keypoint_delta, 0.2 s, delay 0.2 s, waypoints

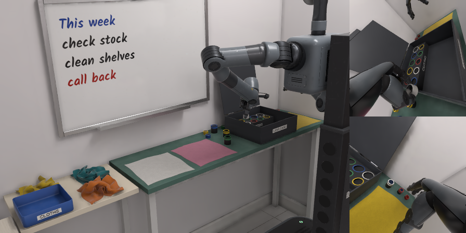R 718 544 2130, 0 100 0, -58 0 81, 96, tips 17 -13 122, 29 106 123, 6 107 125, -18 107 121. L 362 588 1826, -18 98 10, -17 7 -98, 13, tips 18 -25 124, 25 -65 125, 6 -45 63, -14 -43 56. Base. Camera 740, -1 30 95, 100 5 0

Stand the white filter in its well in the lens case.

R500500500500501500500501500 L514499539502500518498501491t503488497i499512496m500500500r500501501 B500500500
